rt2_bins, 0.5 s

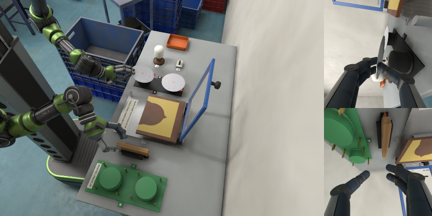R 431 -233 990, 70 -11 -71, 15 99 0, 36, tips 0 -27 146, 12 26 146, -12 26 146. L 395 194 923, 97 24 -5, -5 -2 -100, 0, tips 0 6 143, 12 -6 146, -12 -6 146. Base. Camera 611 -550 1761, -3 54 -84, 99 10 3

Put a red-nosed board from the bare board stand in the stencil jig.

0 128 128 128 128 128 128 182 128 128 128 128 128 128 128 128 128 139 40 129 129 126 85 255 128 128 128 128 129 127 128 129 127 128 128 128
